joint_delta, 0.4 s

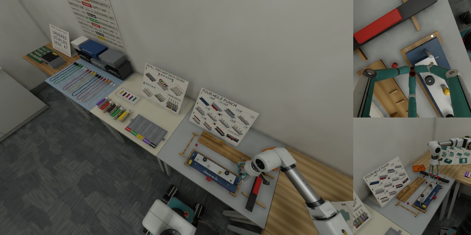R joints 88 58 -85 113 -93 92 114, 447 -205 116, 0 0 -100, -52 86 0, 10, tips 0 -11 200, 11 6 200, -10 6 200. Torso joints 312. Base. Camera 92 29 1043, 45 29 -85, 54 -84 -1

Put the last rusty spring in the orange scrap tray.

R505472508292494501291490t500507498i492495497m508494497 B500500500
